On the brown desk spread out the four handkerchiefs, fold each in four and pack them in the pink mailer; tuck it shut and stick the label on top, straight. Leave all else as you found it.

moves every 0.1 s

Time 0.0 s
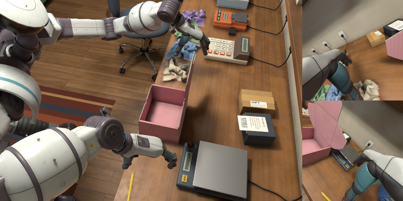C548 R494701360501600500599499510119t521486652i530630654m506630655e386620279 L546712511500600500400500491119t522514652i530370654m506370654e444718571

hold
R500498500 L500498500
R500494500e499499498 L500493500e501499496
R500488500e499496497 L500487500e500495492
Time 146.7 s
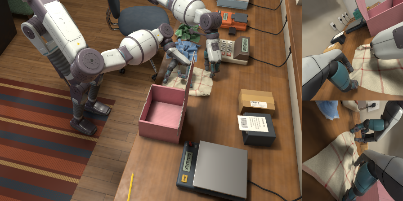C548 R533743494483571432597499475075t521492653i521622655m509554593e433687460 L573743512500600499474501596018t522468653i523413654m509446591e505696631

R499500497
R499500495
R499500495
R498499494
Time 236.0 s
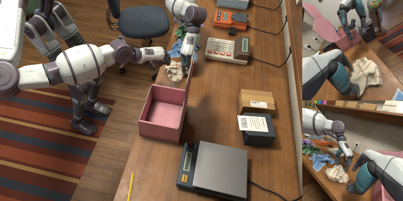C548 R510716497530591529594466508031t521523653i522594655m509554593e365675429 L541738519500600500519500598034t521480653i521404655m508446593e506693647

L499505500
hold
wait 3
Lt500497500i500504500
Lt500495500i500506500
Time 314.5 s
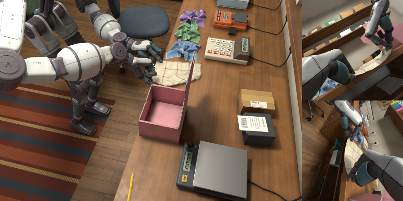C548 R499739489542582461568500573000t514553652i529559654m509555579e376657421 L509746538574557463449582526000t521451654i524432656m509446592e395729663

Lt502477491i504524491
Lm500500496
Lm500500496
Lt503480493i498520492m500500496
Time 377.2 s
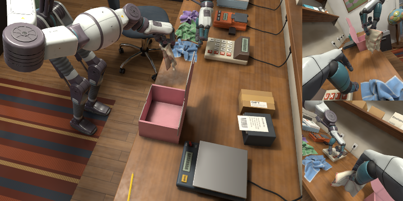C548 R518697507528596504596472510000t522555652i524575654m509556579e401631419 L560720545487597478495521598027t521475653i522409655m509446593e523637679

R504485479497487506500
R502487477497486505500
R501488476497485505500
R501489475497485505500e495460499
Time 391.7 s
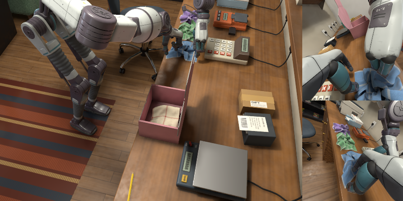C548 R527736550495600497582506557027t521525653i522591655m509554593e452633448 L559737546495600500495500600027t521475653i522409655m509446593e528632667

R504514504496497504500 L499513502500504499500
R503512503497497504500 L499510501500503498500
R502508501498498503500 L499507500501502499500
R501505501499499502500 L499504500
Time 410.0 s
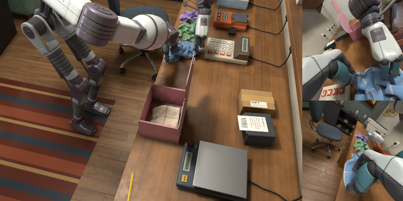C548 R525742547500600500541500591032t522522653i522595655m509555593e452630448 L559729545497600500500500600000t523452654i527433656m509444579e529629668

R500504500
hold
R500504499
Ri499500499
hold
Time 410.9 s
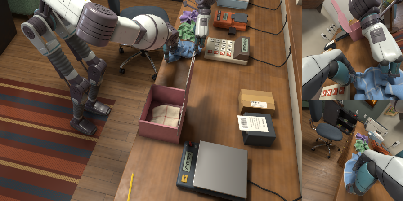C548 R525742547500600500542500591032t522522653i521594654m509555593e453631448 L559729545497600500500500600000t523452654i527433656m509444579e529629668

Ri499501501
Rt500503500i500498501
Rt500505500i501496500
Ri501495500
Rt500504500i501495500
Rt500504500i500495500
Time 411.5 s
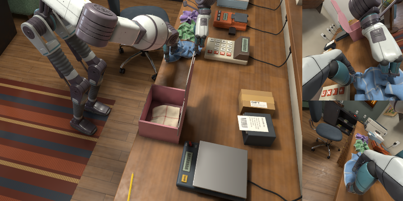C548 R525742547501600500542499591027t521525653i522591655m509554593e452631448 L559729545497600500500500600000t523452654i527433656m509444579e529629668

Rt500504500i501495500
Rt500504500i501494500
Rt500505500
Rt500505500i501494500
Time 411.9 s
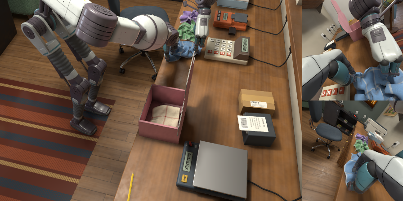C548 R525742547501600501542499591022t521529653i522589655m509554593e452631448 L559729545497600500500500600000t523452654i527433656m509444579e529629668

Rt500505500i501493500
R499504499t500505500i501493500
Rt500504500i501492500
Rt500504500i501491499
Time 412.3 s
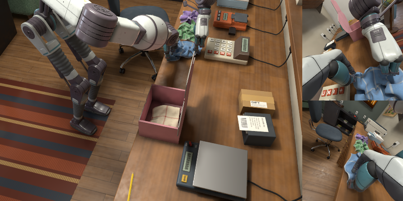C548 R525742547501600501542499591015t522535653i523585656m509554593e452631448 L559729545497600500500500600000t523452654i527433656m509444579e529629668

R499505498t500504500i501490499
Rt500504500i501491499
Rt500505500i501492500
Rt500505500i501492500
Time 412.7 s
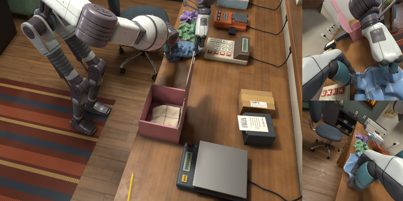C548 R525742547501600501542499591006t522540653i523579656m509555593e452631448 L559729545497600500500500600000t523452654i527433656m509444579e529629668

Rt499505500i501491499
R499505498t500505500i502489499
R499504498t500505500i502490499
Rt500505500i501490499
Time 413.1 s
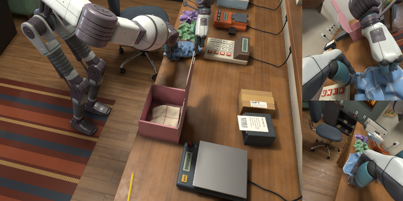C548 R525742547501600501542499591000t522546654i524571656m509555593e452631448 L559729545497600500500500600000t523452654i527433656m509444579e529629668

Rt500505500i501491498
R499504499t500506500i501492498
R499504499t500505498i501493498
Rt501512496i503485495m500500497
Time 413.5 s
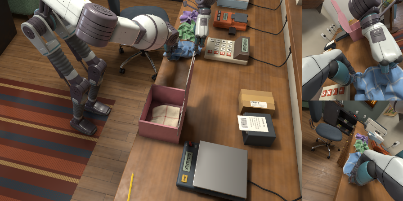C548 R525742547501600500542499591000t521548654i524568656m509555593e452631448 L559729545497600500500500600000t523452654i527433656m509444579e529629668

Rt502517493i504479492m500499496
Rt502519493i504478492m500499496
Rm500500496
R498505500m500500496
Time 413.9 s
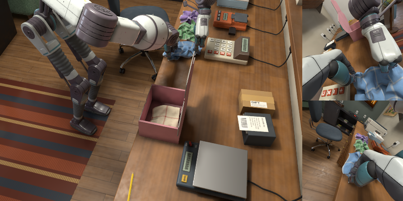C548 R525742547501600500542499591000t523548654i531565656m509554588e452631448 L559729545497600500500500600000t523452654i527433656m509444579e529629668

Rm500500496
R499504499m500500496
Rm500500496
Rm500500496
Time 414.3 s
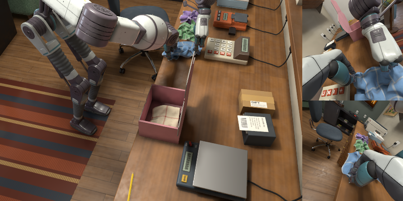C548 R525742547500600500542500591000t521549653i531564655m509554582e452631448 L559729545497600500500500600000t523452654i527433656m509444579e529629668

Rm500501497
hold
Rm500502499
Rm500501499
hold
R500505499
hold
R500504499
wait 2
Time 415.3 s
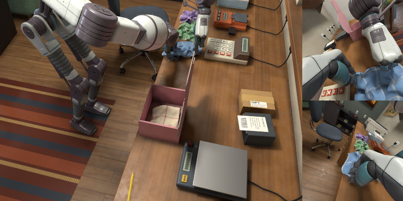C548 R525742547500600500542500591000t521549653i531564655m509556579e452631448 L559729545497600500500500600000t523452654i527433656m509444579e529629668

hold
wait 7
R499501499500501500500 L501500499
R499497499 L501498498
R499488499500502500500 L501494497
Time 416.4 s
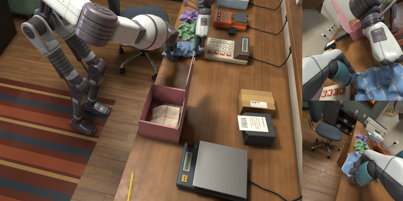C548 R525741546500600500543500590000t519549653i531563655m509556579e452630447 L560729544497600500500500600000t523452654i527433656m509444579e529629668

R499479499500503500500 L500490497
R498471500500504500500t504518494e498473496 L501486496499500500500
R497469501500505500500e499470497 L501484496
R498467501500505500500e498470497 L503482495
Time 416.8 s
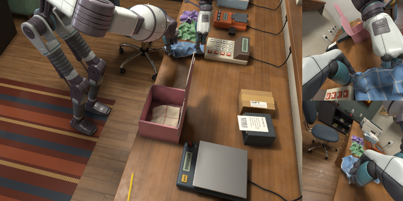C548 R524729546501600500548500587000t518550653i531562655m509556579e451620446 L560722543497600500500500600000t523452654i527433656m509444579e529626668

R498469501500505501500t505518494e497473497 L503481495
R499467501500505501500e496472497 L505477494
R498467502500505500500e496474498 L505475495
R497468502500505500500e494476496 L505473495500501500500
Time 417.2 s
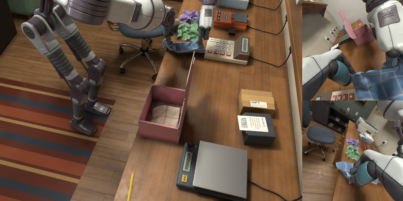C548 R523715547500600500555500584000t518550653i531562655m509556579e450609445 L562713540497600500500500600000t523452654i527433656m509444579e529622667

R498467502500505500500e494476497 L505472495
R498468502500505501500e495477499 L506472496
R499467502500505500500e494476499 L506472496500501501500
R499468502500506500500 L505471497
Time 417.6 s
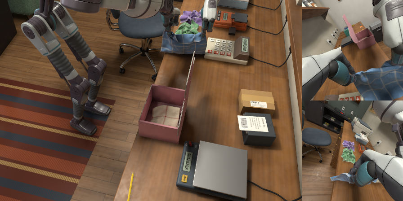C548 R522701548500600500561500579000t518550653i531562655m509556579e447598444 L564701538496600500502501600000t523452654i527433656m509444579e530618667

R499468502500506500500 L504471497500501500500e501488498
R499467502500506500500 L505470498500502500500e500486499
R499467502500505500500 L504470498
R500471501500505501500 L504472499
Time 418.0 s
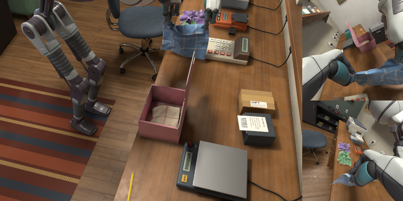C548 R522688548500600500567500574000t518550653i531562655m509556579e444590443 L566688538496600499503501600000t523452654i527433656m509444579e530613666

R500476502500505501500e494484499 L503476499500501500500
R500483501500503500500e496486501 L503483499
R500489501500502500500 L502490500
L501494499
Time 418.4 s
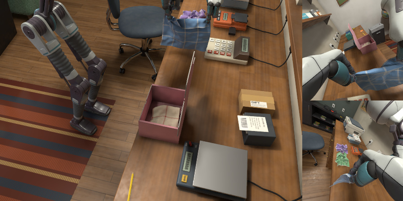C548 R521681549500600500571500571000t517550653i531562655m509556579e442584443 L567681537496600499504501600000t523452654i527433656m509444579e530611666

R500499500
hold
hold
hold
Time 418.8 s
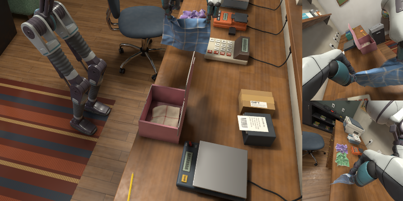C548 R521681549500600500571500571000t517550653i531562655m509556579e442584443 L567681537496600500504501600000t523452654i527433656m509444579e530610666

hold
hold
hold
L500500500
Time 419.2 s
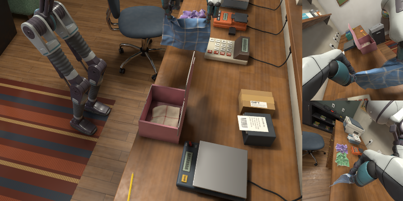C548 R521681549500600500571500571000t517550653i531562655m509556579e442584443 L567681537496600499504501600000t523452654i527433656m509444579e530610666

hold
hold
hold
hold
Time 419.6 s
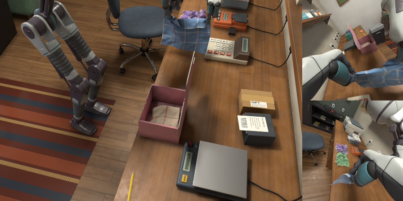C548 R521681549500600500571500571000t517550653i531562655m509556579e442584443 L567681537496600499504501600000t523452654i527433656m509444579e530610666

hold
hold
hold
hold
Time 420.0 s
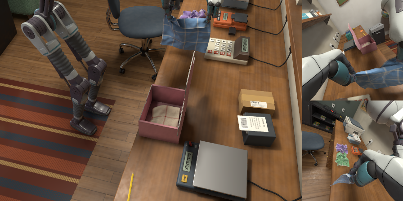C548 R521681549500600500571500571000t517550653i531562655m509556579e442584443 L567681537496600499504501600000t523452654i527433656m509444579e530610666

hold
hold
hold
hold
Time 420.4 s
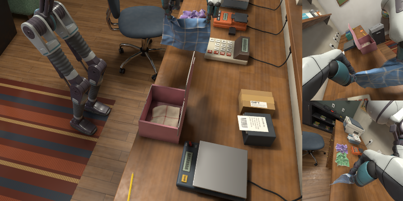C548 R521681549500600500571500571000t517550653i531562655m509556579e442584443 L567681537496600499504501600000t523452654i527433656m509444579e530610666

hold
hold
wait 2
R501503501 L501503501500501500500
R502506502500499500500 L502507502
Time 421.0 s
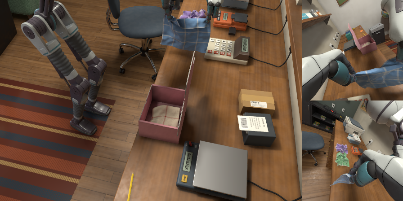C548 R521681549500600500571500571000t517550653i531562655m509556579e442584443 L567682537496600500505501600000t523452654i527433656m509444579e530611666

R503513503500498500500 L503514502501502500500e501504497
R504517502500498499500 L505520502501503500500e502506495
R503522499500497499500 L505524498
R502524493500497500500 L504526493500501500500
